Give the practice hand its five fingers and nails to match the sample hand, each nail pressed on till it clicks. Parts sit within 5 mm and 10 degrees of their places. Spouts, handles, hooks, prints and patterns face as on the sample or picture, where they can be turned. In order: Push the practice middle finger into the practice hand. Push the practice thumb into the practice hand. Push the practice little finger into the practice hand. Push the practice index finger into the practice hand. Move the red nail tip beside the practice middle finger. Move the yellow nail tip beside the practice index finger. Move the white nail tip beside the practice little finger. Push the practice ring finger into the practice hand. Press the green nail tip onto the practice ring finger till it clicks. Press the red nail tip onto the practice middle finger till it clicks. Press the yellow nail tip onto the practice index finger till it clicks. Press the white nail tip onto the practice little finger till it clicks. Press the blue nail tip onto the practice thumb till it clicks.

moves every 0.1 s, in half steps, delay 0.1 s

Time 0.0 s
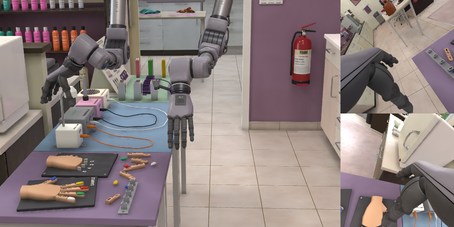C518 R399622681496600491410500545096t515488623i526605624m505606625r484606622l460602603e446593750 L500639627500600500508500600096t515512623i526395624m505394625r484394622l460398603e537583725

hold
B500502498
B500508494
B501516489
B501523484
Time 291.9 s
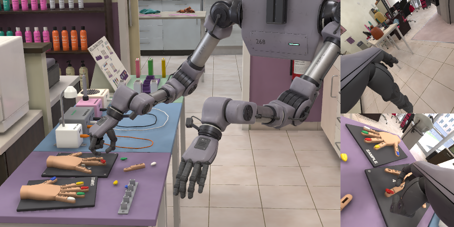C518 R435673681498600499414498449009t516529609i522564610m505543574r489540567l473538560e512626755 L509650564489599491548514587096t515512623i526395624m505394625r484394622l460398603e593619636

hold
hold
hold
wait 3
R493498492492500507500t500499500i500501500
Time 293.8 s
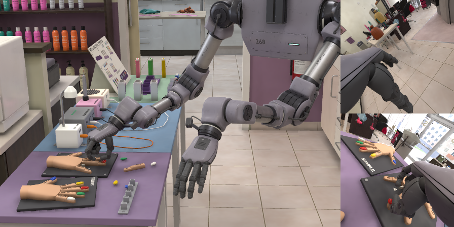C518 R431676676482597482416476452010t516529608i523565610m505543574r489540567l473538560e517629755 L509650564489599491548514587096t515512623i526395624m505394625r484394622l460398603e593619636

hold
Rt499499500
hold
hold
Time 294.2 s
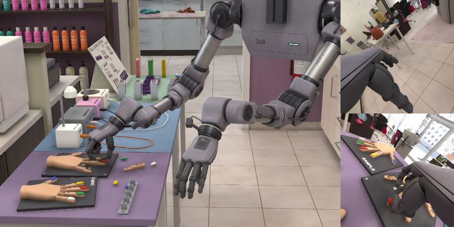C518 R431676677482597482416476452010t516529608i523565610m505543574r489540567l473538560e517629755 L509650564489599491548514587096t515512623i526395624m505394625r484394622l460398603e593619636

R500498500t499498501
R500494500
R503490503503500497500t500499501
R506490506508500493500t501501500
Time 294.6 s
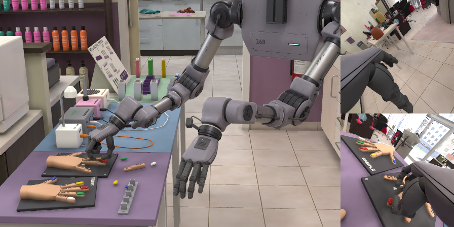C518 R431676677482597483416476452012t515527608i523565610m505543574r489540567l473538560e517629756 L509650564489599491548514587096t515512623i526395624m505394625r484394622l460398603e593619636

R512492511514500485500
R518492515519500479500
R518490515519500481500
R515492514516500484500
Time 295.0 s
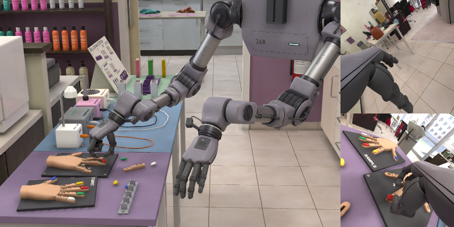C518 R434674680493600494414491450011t516528608i523565610m505543574r489540567l473538560e513627756 L509650564489599491548514587096t515512623i526395624m505394625r484394622l460398603e593619636

R509496508510500491500
hold
hold
hold
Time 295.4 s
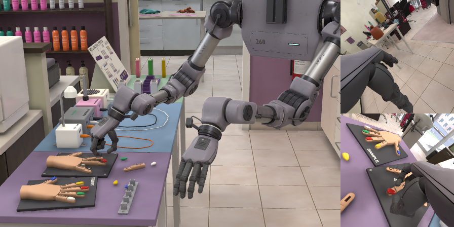C518 R436673682499600500413499450010t516528608i523565610m505543574r489540567l473538560e512626756 L509650564489599491548514587096t515512623i526395624m505394625r484394622l460398603e593619636

R496508495497500497500
R495518491494502494500
R495520491494502494500
R498518494
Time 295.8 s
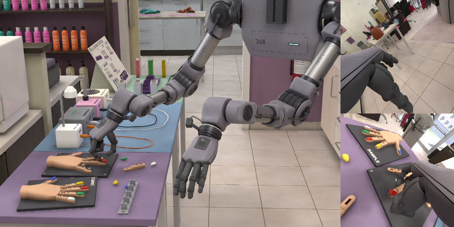C518 R436676680503600496413500451010t516528608i523565610m505543574r489540567l473538560e512627754 L509650564489599491548514587096t515512623i526395624m505394625r484394622l460398603e593619636

R499516498497500499500
R499514498
hold
R500502500
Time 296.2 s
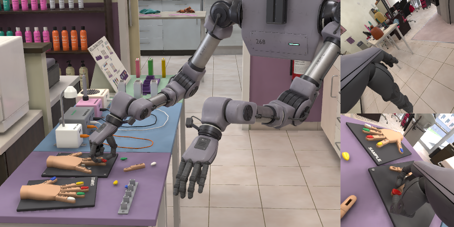C518 R435679680503600495413501451010t516528608i523565610m505543574r489540567l473538560e513628753 L509650564489599491548514587096t515512623i526395624m505394625r484394622l460398603e593619636

hold
hold
R499500503501500502500
R499498503
hold
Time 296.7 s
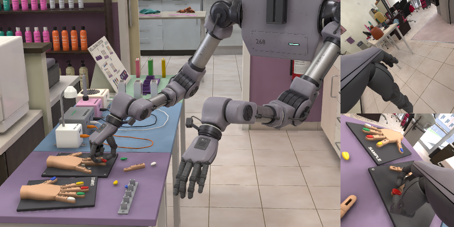C518 R435679680503600495413500451010t516528608i523565610m505543574r489540567l473538560e513628753 L509650564489599491548514587096t515512623i526395624m505394625r484394622l460398603e593619636

hold
hold
Rt500503500i500496500
Rt500504500i500495500
Rt500504500i500495500
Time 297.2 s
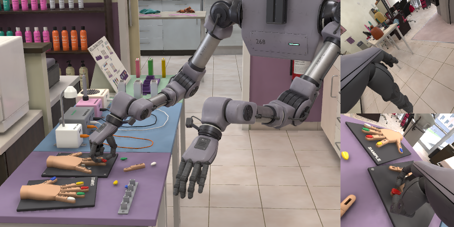C518 R435678680502600495413500451007t516531608i522562610m505543574r489540567l473538560e513628753 L509650564489599491548514587096t515512623i526395624m505394625r484394622l460398603e593619636

Rt500503500i500495500
Ri500495500
Rt500502500
Rt500503500
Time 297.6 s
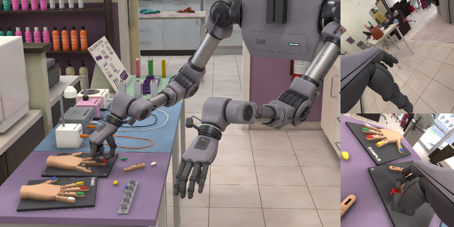C518 R435678680502600495413500451001t516533609i522556610m505543574r489540567l473538560e513628753 L509650564489599491548514587096t515512623i526395624m505394625r484394622l460398603e593619636

Rt500500499i500498499r500500499
Rt500503498i499496497m500500498r500500497l500500498
Rm500500497
Rt501505498i500495498m500500497r500500497l500500497
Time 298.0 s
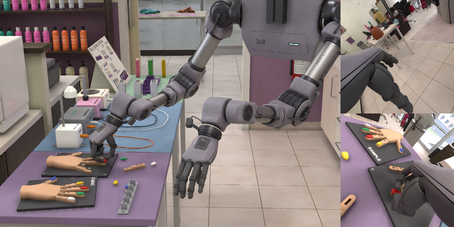C518 R435678680502600495413500451002t515533608i522556609m505543572r489540564l473538558e513628753 L509650564489599491548514587096t515512623i526395624m505394625r484394622l460398603e593619636

Rm500500497r500500497
Rm500500497r500500497l500500498
Rm500500497r500500497l500500498
hold
